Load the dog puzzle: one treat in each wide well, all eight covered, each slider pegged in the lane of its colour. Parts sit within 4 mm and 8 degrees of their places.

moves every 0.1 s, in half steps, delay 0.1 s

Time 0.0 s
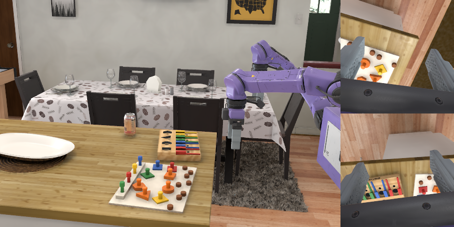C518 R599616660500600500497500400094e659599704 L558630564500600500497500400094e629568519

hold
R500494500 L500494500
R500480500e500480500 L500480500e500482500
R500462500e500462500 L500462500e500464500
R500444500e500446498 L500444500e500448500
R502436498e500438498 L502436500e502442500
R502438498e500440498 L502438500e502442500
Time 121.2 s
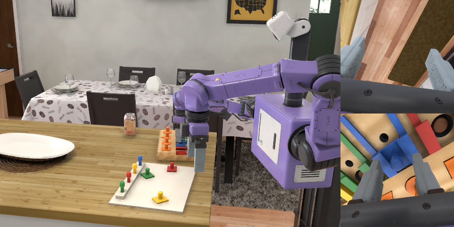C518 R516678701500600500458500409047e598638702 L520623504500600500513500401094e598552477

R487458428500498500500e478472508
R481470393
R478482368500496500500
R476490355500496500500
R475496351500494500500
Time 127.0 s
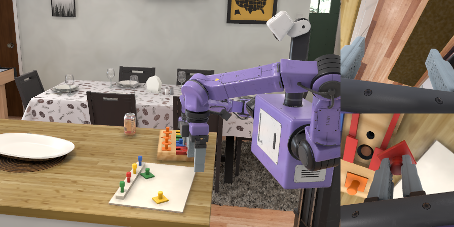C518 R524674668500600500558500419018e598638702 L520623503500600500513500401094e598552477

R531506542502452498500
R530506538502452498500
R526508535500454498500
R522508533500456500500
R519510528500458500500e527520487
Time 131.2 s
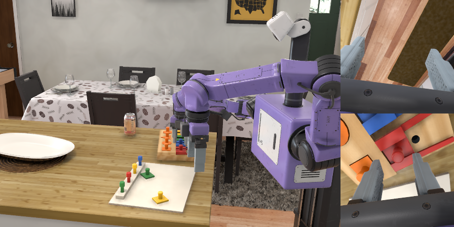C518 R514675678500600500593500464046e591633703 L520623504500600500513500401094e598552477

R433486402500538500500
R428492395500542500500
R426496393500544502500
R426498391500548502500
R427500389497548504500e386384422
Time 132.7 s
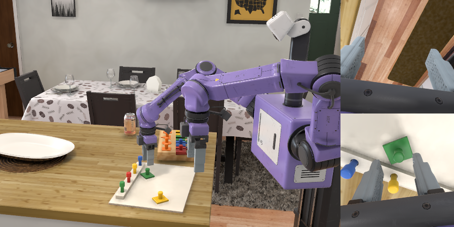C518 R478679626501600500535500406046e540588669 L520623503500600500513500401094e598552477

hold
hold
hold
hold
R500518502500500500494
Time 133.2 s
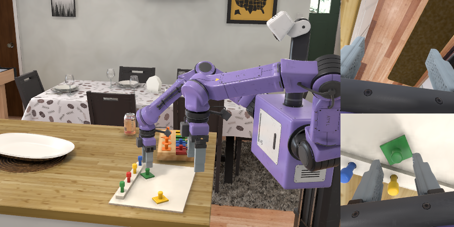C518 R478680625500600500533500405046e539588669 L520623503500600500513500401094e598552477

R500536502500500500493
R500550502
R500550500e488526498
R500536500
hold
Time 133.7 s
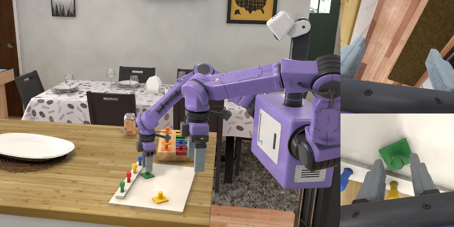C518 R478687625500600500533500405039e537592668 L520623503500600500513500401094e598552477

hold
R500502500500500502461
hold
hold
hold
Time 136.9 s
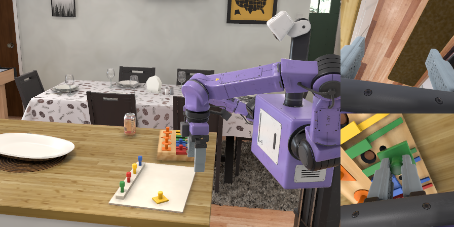C518 R533675720500600499596500471019e610645698 L520623504500600500513500401094e598552477

hold
hold
R502502500500498500500
hold
hold
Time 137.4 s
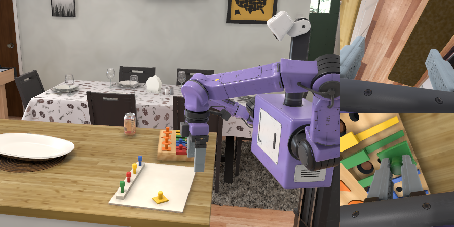C518 R533679721500600500597500474019e610647696 L520623503500600500513500401094e598552477

R500512500
R496522499
R490526498
R478522500500498500500
R461514501
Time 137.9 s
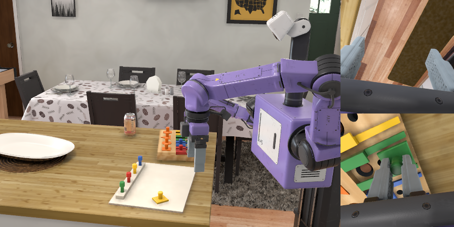C518 R533682721500600500597500475019e610648696 L520623503500600500513500401094e598552477

R445508502e455492512
R433504500
R429500499
R435500500e452462520
R447500502e464460518
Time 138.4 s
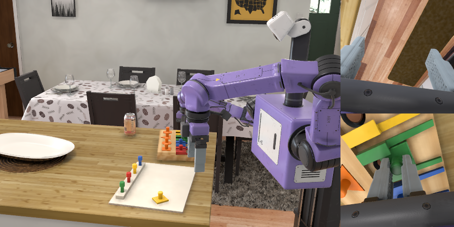C518 R522683721501600500597499475019e601646699 L520623503500600500513500401094e598552477

R467500502
R484500501
hold
hold
hold
R498500500500500500528
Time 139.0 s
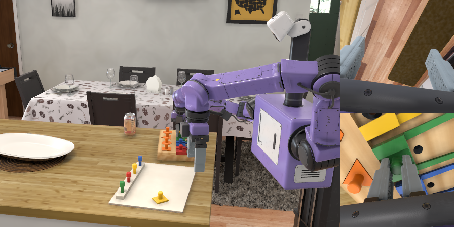C518 R516683721500600500597500475019e596641701 L520623503500600500513500401094e598552477

hold
hold
hold
R502496500
R502484500
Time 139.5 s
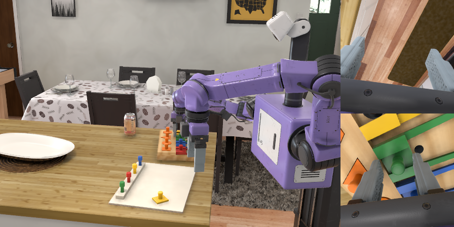C518 R516683721500600500597500475047e596640701 L520623503500600500513500401094e598552477

R500468498
R498452489
R496446475
R490452441500504500500
R485464404500506500500
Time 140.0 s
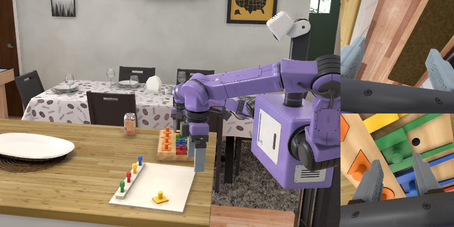C518 R516676719500600500597500475047e596638702 L520623504500600500513500401094e598552477

R481478372500508500500e493480505
R480488354500508500500e487478506
R478494345500508500500e477474506
R478498341498510500500e466460508
R478500341498510500500
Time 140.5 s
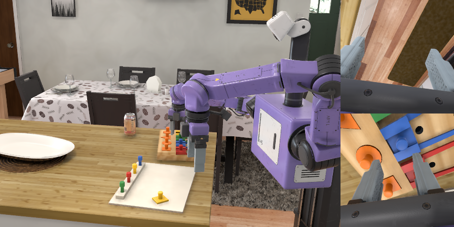C518 R512672695500600501595500470047e594633703 L520623503500600500513500401094e598552477

R478500341498512500500
R478500341498512500500
R476500341498512502500
R476502341498512502500
R476502341498512502500
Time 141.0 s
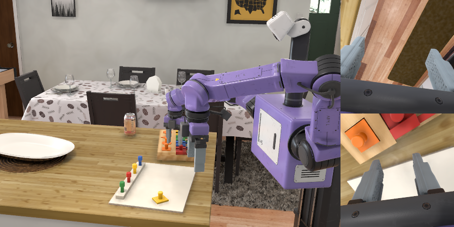C518 R507672664500600501593500463047e583620704 L520623504500600500513500401094e598552477

R478500341498512500500
R478500341498512500500
R476500341498512500500
R476500341498512502500e390422402
R477500339498512502500e396436393
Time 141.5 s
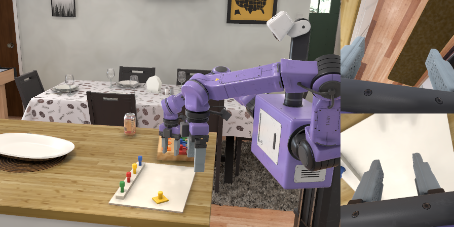C518 R503672634501600501589500455047e561597694 L520623504500600500513500401094e598552477

R477500339498512502500e401452386
R477500339498512502500e409460377
R477502339498512502500e418470373
R475502339498510502500e427480367
R477506339498510502500e435492366
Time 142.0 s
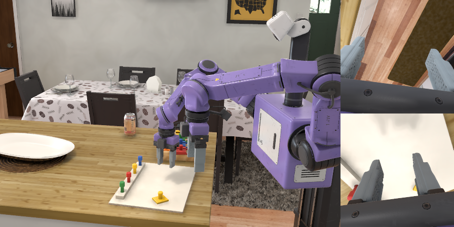C518 R498672604500600501586500448047e542587671 L520623503500600500513500401094e598552477

R476516345498510502500
R480528356498510502500
R484538389498508502500
R489544427498508502500
R493534462
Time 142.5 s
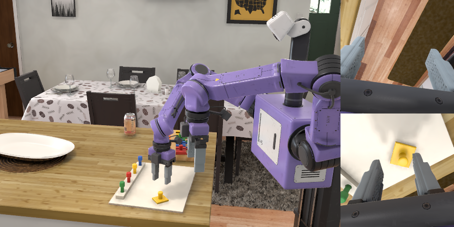C518 R494677577501600501582500443047e531587646 L520623503500600500513500401094e598552477

hold
hold
R498502498
hold
hold
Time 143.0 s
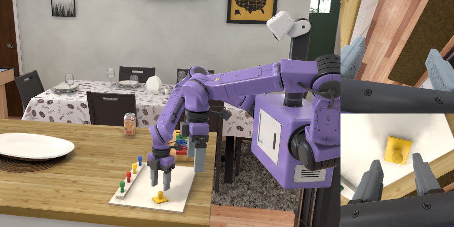C518 R494680574500600500581500441047e529589641 L520623504500600500513500401094e598552477

R498518500500500500494
R498536502498500500493e492524501
R500550502e488532498
R500550502
R500536500500500500500
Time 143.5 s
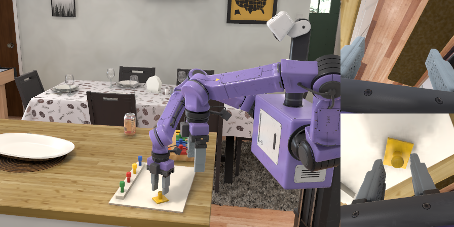C518 R493685574500600500581500441040e528592641 L520623503500600500513500401094e598552477

R500520500
hold
R500502500500500500461
hold
hold
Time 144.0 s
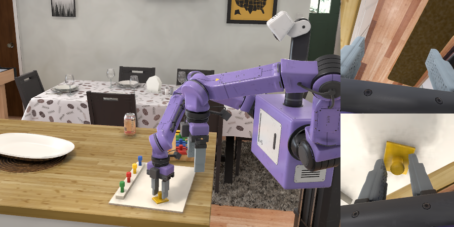C518 R493689574500600500581500441019e527594640 L520623503500600500513500401094e598552477

hold
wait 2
R500482500
R501462504
R505428517500502500500
R510404536e527448550
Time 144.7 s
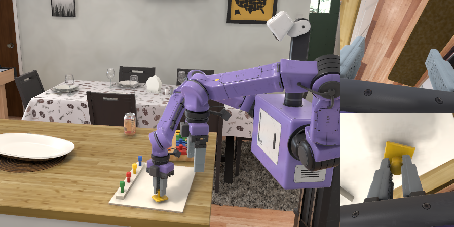C518 R493686574500600500581500441019e528593640 L520623503500600500513500401094e598552477

R518400570500506500500e538446578
R526414600500508500500e548454604
R531442628500510500500e557466620
R534466645500512498500e564482628
R535486651502512498500e572498629
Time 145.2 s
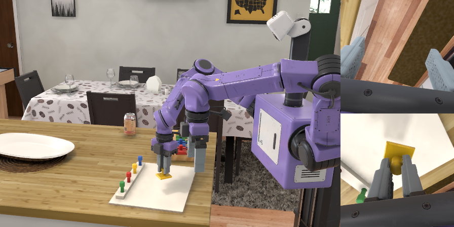C518 R497669593499600499578500437019e538583661 L520623503500600500513500401094e598552477

R537496653502512498500e578514628
R539500652502512498500e587526626
R539500654502514498500e595538623
R539502654500514498500e604554619
R539502654500514498500e613572614
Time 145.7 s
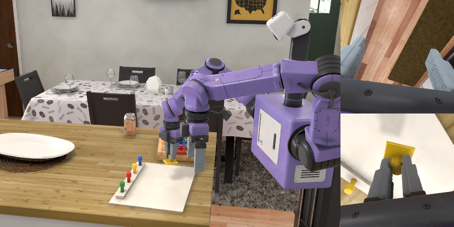C518 R504668623499600500572500431019e555588685 L520623503500600500513500401094e598552477

R539504654500514498500e619598605
R539504652502514498500e621630591
R540504650502516498500e623672573
R540504648502516498500e620692546
R538504649502516498500
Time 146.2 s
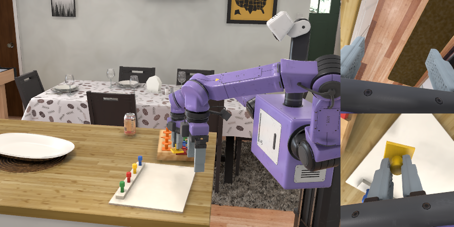C518 R511668649499600499565500424019e574606701 L520623504500600500513500401094e598552477

R537506653502516498500
R538506657502516498500
R540504658502516498500
R542504658504516499500
R542502658504516499500
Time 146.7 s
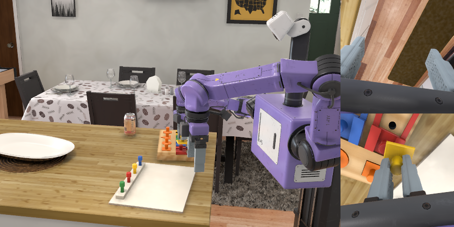C518 R518669678499600498558499418019e594636702 L520623503500600500513500401094e598552477

R540502658503516496500
R540502658502514498500e542504495
R540502658502514498500
R541502656502514498500e528490501
R539504656502514498500
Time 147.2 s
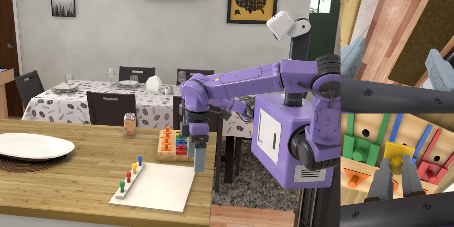C518 R526669711500600499549499413019e605641700 L520623503500600500513500401094e598552477

R539510654502514498500
R536524647502512498500
R533540632502512500500
R527552598e483528491
R517554562502508500500e488530490
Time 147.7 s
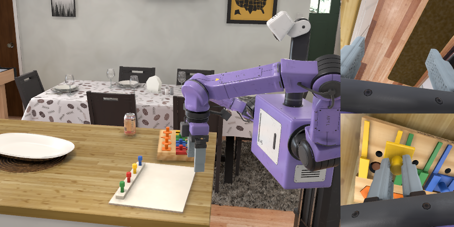C518 R532674737500600499541499409019e603642700 L520623504500600500513500401094e598552477

R510540532
R506524513
hold
hold
hold
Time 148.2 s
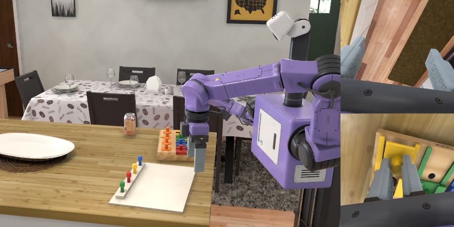C518 R533679741500600500540500408019e603645699 L520623503500600500513500401094e598552477

hold
R500510500
R498520500
R490524500
R478522500
R459514501e477472514
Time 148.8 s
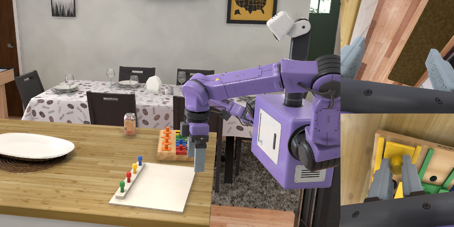C518 R533682741500600500540500408019e603646698 L520623503500600500513500401094e598552477

R445506500e466460518
R433502500e454452520
R429500501e448446519
R437500501e452446518
R449500503e463448514
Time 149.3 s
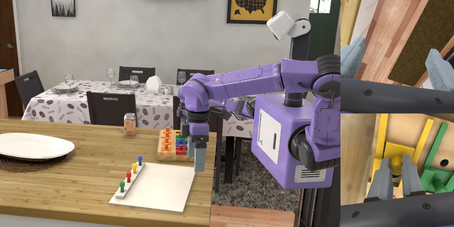C518 R521683741500600500540500408019e596639701 L520623503500600500513500401094e598552477

R467500502e476466508
hold
hold
hold
hold
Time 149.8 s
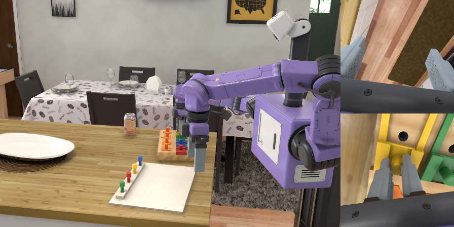C518 R516683742500600500540500408019e591632703 L520623503500600500513500401094e598552477

hold
R498500500500502500528
hold
R500500500
hold
R502490500
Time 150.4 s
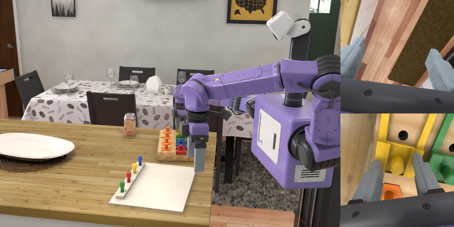C518 R516683742500600500539500408047e590632703 L520623504500600500513500401094e598552477

R502476500
R499462496
R496450491
R485450471
R470456440500504500500
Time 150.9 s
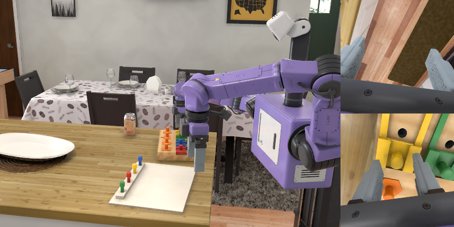C518 R516679741500600500539500408047e591631703 L520623504500600500513500401094e598552477

R456468409
R444480386500508500500
R438490373500508500500
R435496366500508500500
R435500364498508500500
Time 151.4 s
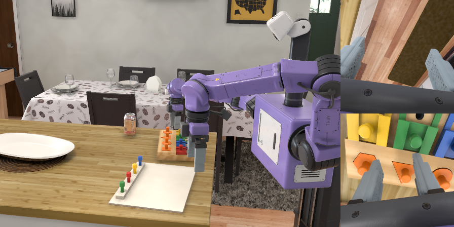C518 R506672723500600501535501406047e587625704 L520623503500600500513500401094e598552477

R434500364498510500500
R434500364498510500500
R434500364498510500500
R434500364498510502500
R434500364498510502500
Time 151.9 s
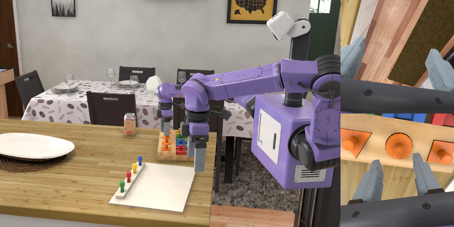C518 R495672699501600501530500405047e578615703 L520623504500600500513500401094e598552477

R434500364498512502500
R434500364500510500500
R434500364500510500500
R432500363500510502500
R433502366498510502500
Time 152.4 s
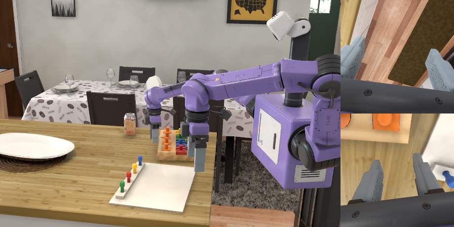C518 R481672671501600501523500403047e557598691 L520623504500600500513500401094e598552477

R436506370498510502500
R444510386498508502500
R455516410500508502500
R470516442
R483512468
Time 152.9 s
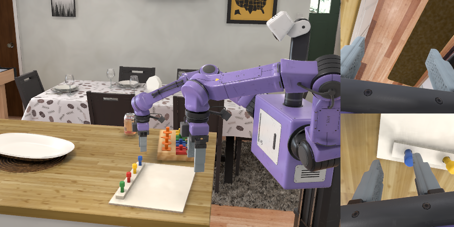C518 R471673650501600500517500402047e545593679 L520623503500600500513500401094e598552477

hold
hold
hold
hold
hold
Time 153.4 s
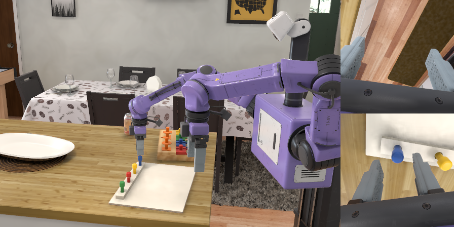C518 R468675646500600500516500401047e542593676 L520623504500600500513500401094e598552477

R500518500500500500494
R500538500500500500493
R502552500
R500552500e492526501
R500538500e495522503
R500522500e499514504
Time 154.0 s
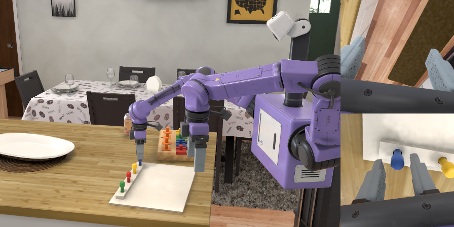C518 R469682646500600500516500401040e541597675 L520623503500600500513500401094e598552477

Re500506502
R500502500500500502461
hold
hold
R500500500
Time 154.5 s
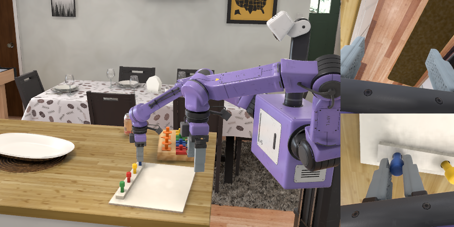C518 R468684646500600500516500401020e540598676 L520623503500600500513500401094e598552477

hold
hold
R500484500
R500466500
R502446500
R506432503
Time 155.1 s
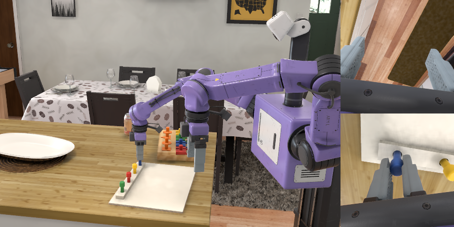C518 R468680646499600500516500401019e541596676 L520623504500600500513500401094e598552477

R521416518
R540406538
R567416567e580484572
R590438588e599508589
R605464603
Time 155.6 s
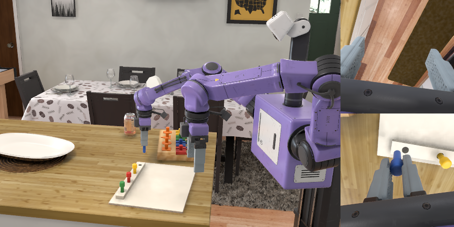C518 R477664654499600500516500401019e553591686 L520623503500600500513500401094e598552477

R612482608
R614494608
R613502604499500496500
R613506604e619676552
R613506606e613678527
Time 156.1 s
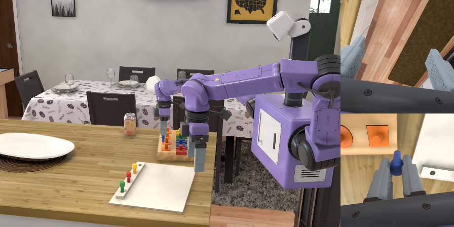C518 R498662675499600499516499401019e578612703 L520623504500600500513500401094e598552477

R614508612502500498500e611662504
R615514617
R610530610e607598483
R600548598
R574558573
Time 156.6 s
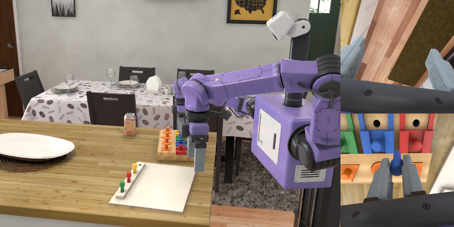C518 R517665693499600498516499401019e595635703 L520623503500600500513500401094e598552477

R548558547
R524544525
hold
hold
hold
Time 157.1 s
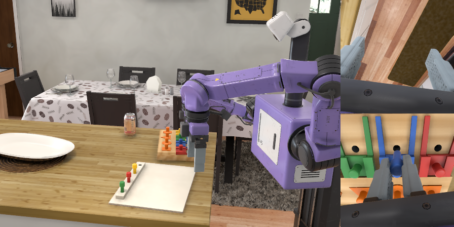C518 R525673701500600500516500401019e605644699 L520623504500600500513500401094e598553477

hold
R500508500
R500518500
R500526500
R500530500
R500532500e505510493
